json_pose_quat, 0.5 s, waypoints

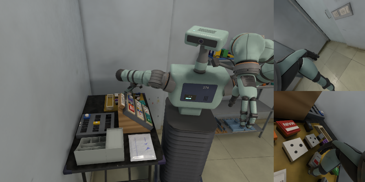R -296 -485 35, 0 0 -100, 47 -88 0, 56, tips 13 5 105, 18 73 106, 3 73 106. L 534 -6 502, 0 0 -100, -100 0 0, 81, tips 13 10 103, 18 -89 104, 3 -90 105. Base. Camera 956 -258 783, -88 -10 -47, -12 99 1
{"right": {"position": [-0.296, -0.485, 0.035], "rotation": [0.001, 0.970, 0.242, -0.002], "gripper": 0.056, "thumb": [0.013, 0.005, 0.105], "index": [0.018, 0.073, 0.106], "middle": [0.003, 0.073, 0.106]}, "left": {"position": [0.534, -0.006, 0.502], "rotation": [0.001, 0.707, -0.707, 0.000], "gripper": 0.081, "thumb": [0.013, 0.010, 0.103], "index": [0.018, -0.089, 0.104], "middle": [0.003, -0.090, 0.105]}, "base": [0.000, 0.000, 0.000]}

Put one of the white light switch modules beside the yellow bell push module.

{"right": {"position": [-0.295, -0.484, 0.035], "gripper": 0.040, "thumb": [0.013, 0.013, 0.105], "index": [0.018, 0.066, 0.106], "middle": [0.004, 0.064, 0.106]}, "left": {"position": [0.534, -0.007, 0.502], "rotation": [0.000, 0.707, -0.707, -0.002]}}
